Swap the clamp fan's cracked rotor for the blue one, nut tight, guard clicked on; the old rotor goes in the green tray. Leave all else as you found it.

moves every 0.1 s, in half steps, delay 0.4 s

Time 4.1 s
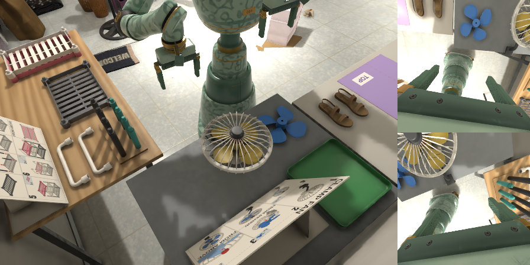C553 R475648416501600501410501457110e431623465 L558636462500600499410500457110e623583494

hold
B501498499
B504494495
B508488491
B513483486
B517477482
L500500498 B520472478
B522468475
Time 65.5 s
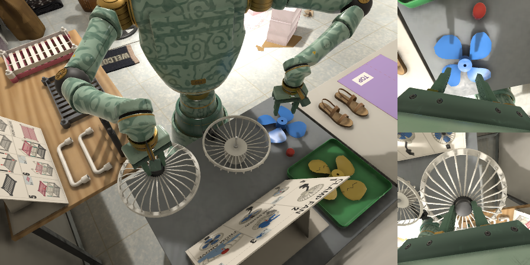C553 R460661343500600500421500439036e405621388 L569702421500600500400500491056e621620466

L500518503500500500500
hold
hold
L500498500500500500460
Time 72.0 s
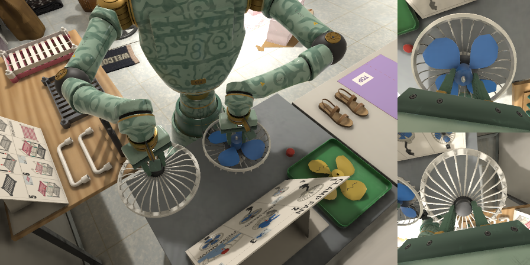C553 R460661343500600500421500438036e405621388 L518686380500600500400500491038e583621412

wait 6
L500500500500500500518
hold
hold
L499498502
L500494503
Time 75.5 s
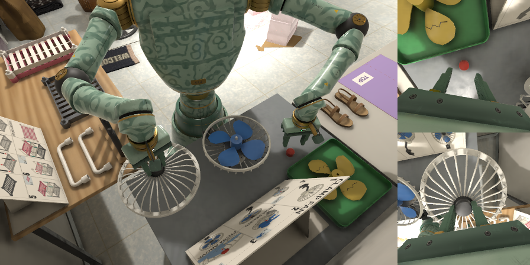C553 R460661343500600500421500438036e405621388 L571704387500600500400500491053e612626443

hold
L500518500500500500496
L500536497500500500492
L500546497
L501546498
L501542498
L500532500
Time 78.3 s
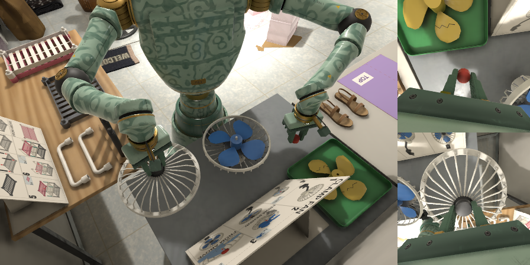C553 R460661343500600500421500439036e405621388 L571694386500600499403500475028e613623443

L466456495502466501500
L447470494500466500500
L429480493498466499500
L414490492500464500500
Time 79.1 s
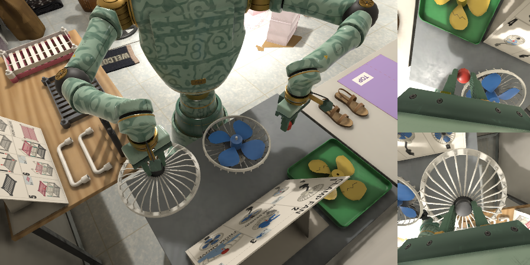C553 R460661343500600500421500438036e405621388 L557674385501600500429500429028e610612437

L407500492499464502500
L419500493499470502500
L435502495499476502500
L458512497500486500500e466494478
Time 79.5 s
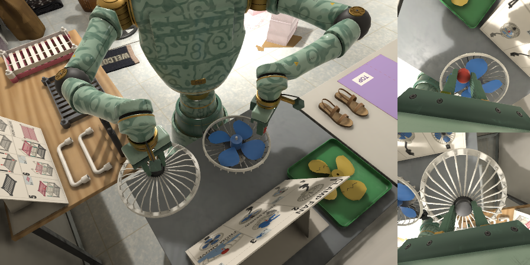C553 R460661343500600500421500438036e405621388 L536674382501600500451501413028e599610422

L481522499500494500500e479496488
L494516501
hold
hold
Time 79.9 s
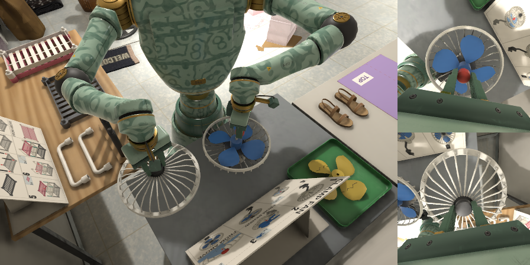C553 R460661343500600500421500438036e405621388 L520675381500600500470500405028e586608412

hold
hold
hold
hold
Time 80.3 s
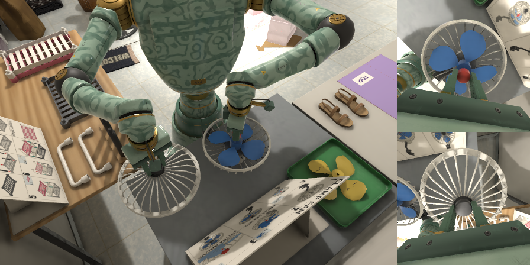C553 R460661343500600500421500438036e405621388 L519678381500600500471500404028e583607411

L500504500498498499500
L498508499
L499510502
L499512502
L502512501
L500514500
L500514500
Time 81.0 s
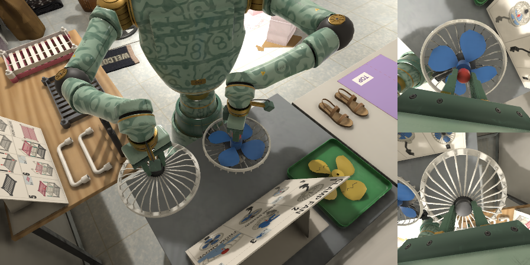C553 R460661343500600500421500438036e405621388 L518679381501600500472500404028e583608410

hold
hold
L498502499499526502500
L498502499500556503500
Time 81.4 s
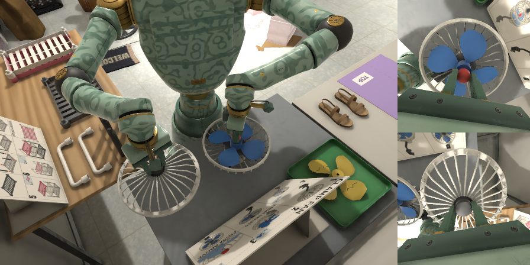C553 R460661343500600500421500438036e405621388 L519681381501600500472500404028e582609410

L498502499502580501500
L498502499500596500500
L500502500500606500500
L499502502502606501500
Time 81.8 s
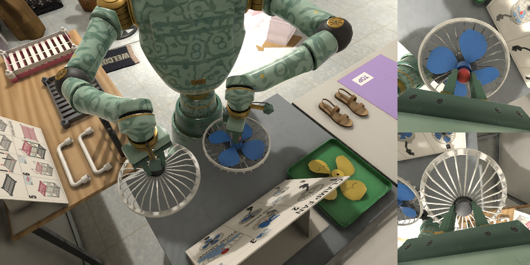C553 R460661343500600500421500438036e405621388 L519681381501600500465500406028e583610410

L499502502502606501500
L500502500502606501500
L502502501502606501500e503532507
L502502501502606501500
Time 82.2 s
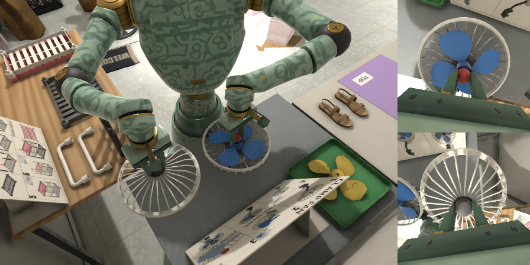C553 R460661343500600500421500439036e405621388 L518681381501600500414500449028e583614411

L502500501502606501500
L502500501502606501500
L503500500502606501500
L503500500502606501500
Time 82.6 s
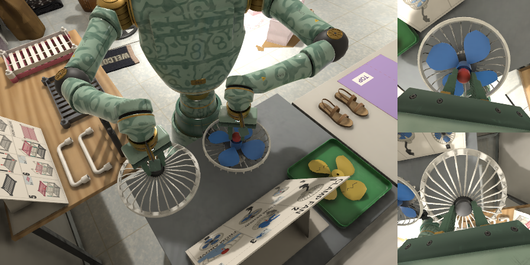C553 R459661343500600500421500439036e405621388 L518681381500600500403501526028e584619412

L503500500502606501500e500530507
L504500498500606500500
L504500498500606500500
L504500498500604500500
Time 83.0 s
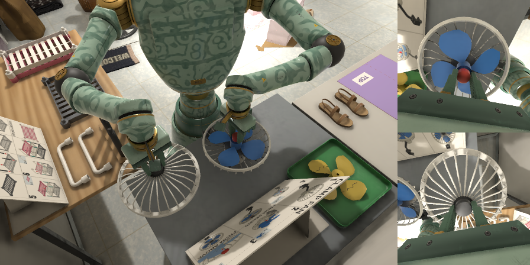C553 R459661343500600500421500439036e405621388 L518681381500600500450501587028e584624413

L504500498501604498500e495528506
L504500498501606498500
L505500496500608500500
L504500495500606500500
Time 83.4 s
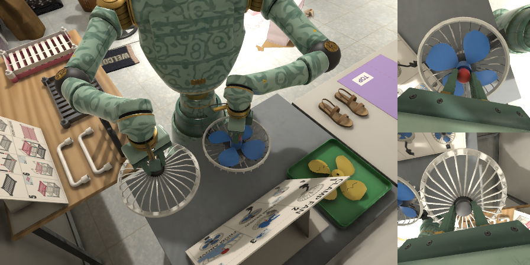C553 R460661343500600500421500438036e405621388 L518681381500600499527501596028e583630414

L504500495501606498500
L504500495500606500500e490528507
L502500494500606500500
L501500496500606500500
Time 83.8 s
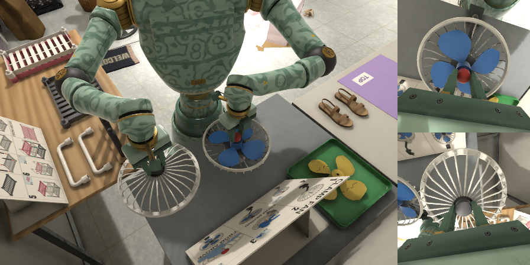C553 R460661343500600500421500438036e405621388 L518681381500600500587500549028e582635415

L501500496499606502500e487530508
L501500496499606502500
L499500494499606502500
L498500496499606502500
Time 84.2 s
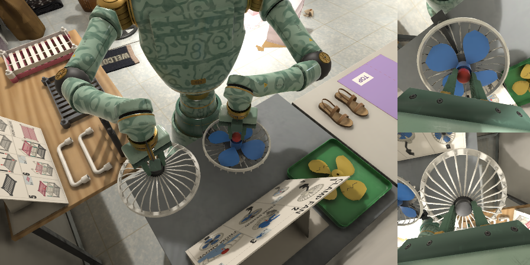C553 R460661343500600500421500438036e405621388 L518681381500600501596500473028e580640417

L498500496502604501500e491516506
L498500496502602501500
L500500497502588501500
L498498499502568501500
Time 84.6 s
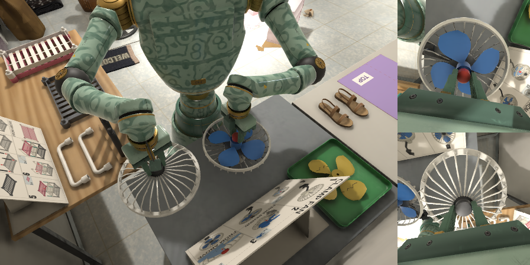C553 R460661343500600500421500438036e405621388 L519681381501600500548500412028e578646418

L498498499502540501500
hold
hold
hold
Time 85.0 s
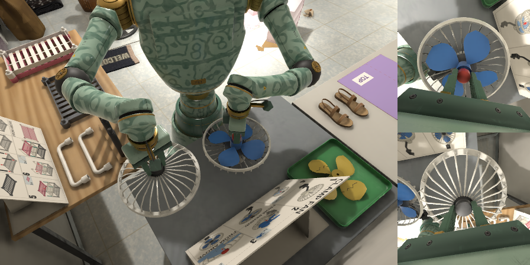C553 R460661343500600500421500439036e405621388 L519681381501600500478500403028e576649419

L498498499500500500517
hold
hold
hold
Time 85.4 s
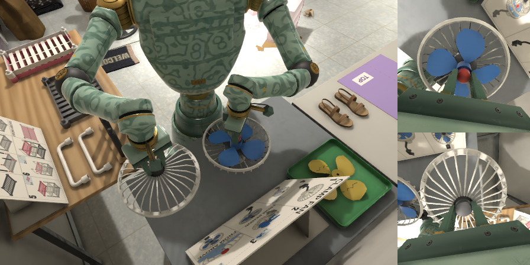C553 R460661343500600500421500438036e405621388 L519682381500600500461500408028e575651420

L499500502500486500500
L500500500500462500500
L502498501500434500500e508486496
L500498503500412500500
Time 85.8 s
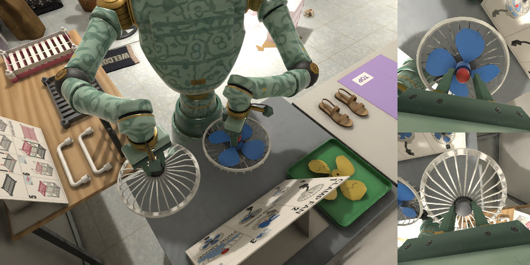C553 R460661343500600500421500439036e405621388 L518681381501600500461500408045e575650420

L499498502499400502500
L502500501500396500500
L502498501498396499500e513476492
L500498500498396499500
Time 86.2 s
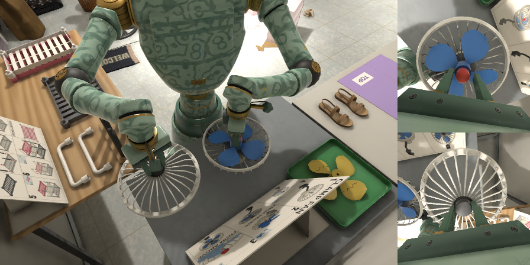C553 R460661343500600500421500438036e405621388 L518682381501600500488500401045e576649419

L499498502500396500500
L499498502500396500500
L500500503498396499500e508480496
L502500501498394499500
